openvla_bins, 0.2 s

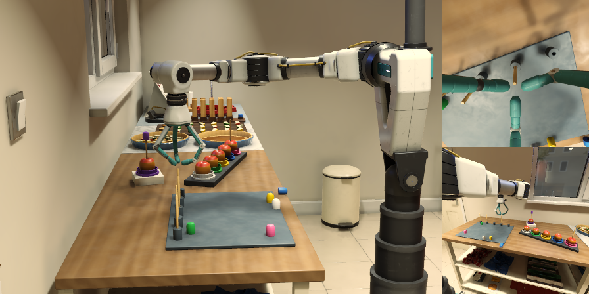R -126 73 1771, 1 98 22, 74 -16 65, 18, tips 0 -15 167, 14 8 167, -13 8 167. Base. Camera 1379, -1 -98 -22

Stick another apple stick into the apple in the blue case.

128 131 129 128 128 128 26 128 128 128 128 128 128 128 128 128 128 128 128
